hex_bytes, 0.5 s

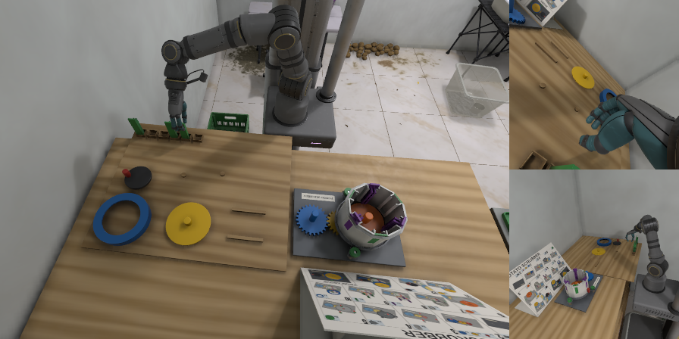R -236 637 571, 0 100 0, -21 0 -98, 20, tips 13 23 105, 20 55 105, 5 56 105. Base. Camera 1621, 0 85 53, 100 0 0

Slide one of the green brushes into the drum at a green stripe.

58E6DE8A17EB8076E9C00800800800800800800800800800800800800
